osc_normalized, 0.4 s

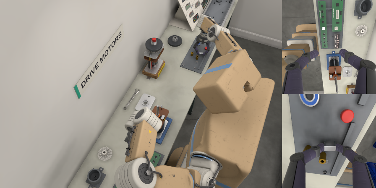R 295 -681 28, -1 14 -99, -99 -16 -1, 19, tips 0 -16 145, 0 19 146. L 296 216 317, 0 0 -100, 100 1 0, 46, tips 0 31 146, 0 -31 146. Base. Camera 59 588 1388, 28 -49 -83, -89 -45 -4

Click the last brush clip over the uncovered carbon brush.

[0.001, 0.023, 0.118, 0.000, 0.000, 0.000, 0.94, 0.000, 0.000, 0.000, 0.000, -0.006, -0.005, 0.000, 0.000, 0.000, 0.000, 0.000, 0.000, 0.27, 0.000, 0.000, 0.000, 0.000, 0.000, 0.000, 0.000, 0.000, 0.000]
